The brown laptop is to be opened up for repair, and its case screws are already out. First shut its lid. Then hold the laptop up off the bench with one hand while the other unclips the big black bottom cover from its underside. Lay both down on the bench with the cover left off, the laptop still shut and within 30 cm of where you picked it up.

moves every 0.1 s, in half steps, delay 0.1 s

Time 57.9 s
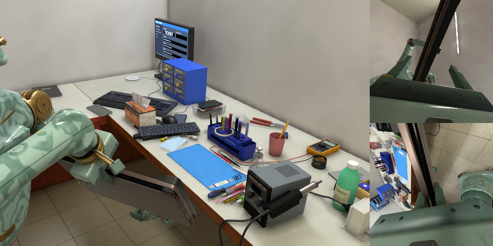C525 R464615423522584550465555424017e410582337 L477657456488431429547432557095e417673513

L523476523533510516500
L526468521533510516500
L527464518533510516500
L528458512533510516500
L527454508533510516500
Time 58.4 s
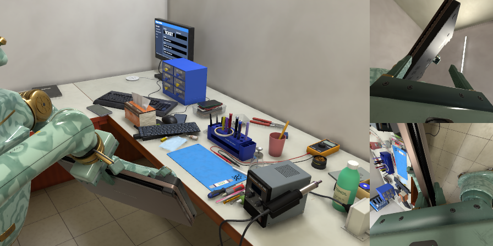C525 R464615423522583550465555424017e410582337 L485649462489454412562427530095e420667527

L530448501533508516500
L530446494533508516500
L530444487532508519500
L527442479532508519500
L526438470532506519500
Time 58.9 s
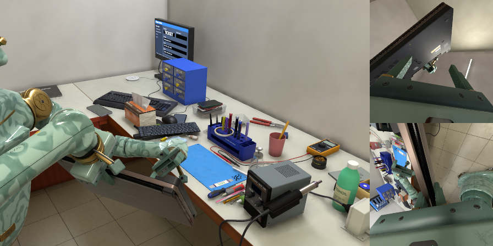C525 R464615423522583550465555424017e410582337 L493635460486481403575434502095e430655535

L523438462532506519500
L521438454532506519500
L520438448532506519500e558442467
L515442441531506520500
L512442436531506520500
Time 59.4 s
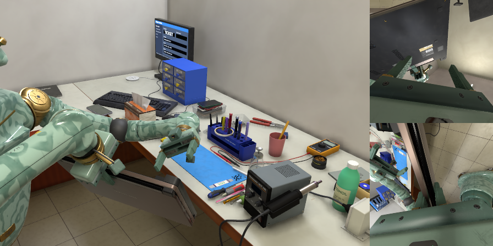C525 R464615423522583550465555424017e411582337 L499621450481505402584449482095e445639532

L508444431531504520500
L503448430530504523500
L498456431530504523500
L497464432529504521500
L491472438528506522500
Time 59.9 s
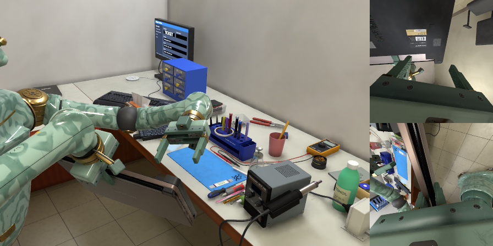C525 R464615423522583550465555424017e411583337 L502606429472529409591478465095e458620516

L486480444528506522500
L487488460521504517500
L489492474515502511500
L492496488
L493496497501500502500
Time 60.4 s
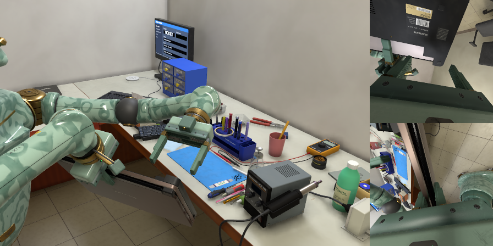C525 R464615423522583550465555424017e411583337 L499603418462541417591500459095e462605500

L496498501
hold
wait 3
L494494502
hold
L494496502
